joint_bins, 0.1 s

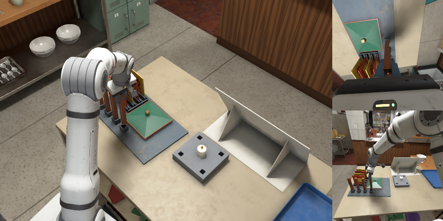R joints -28 30 101 13 42 -57, 546 301 222, 5 20 -98, -97 25 0, 17. Torso joints 557. Base. Camera -85 -384 1207, 53 38 -76, 59 -81 1

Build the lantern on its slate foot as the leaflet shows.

133 124 135 126 123 136 0 128 128 128 128
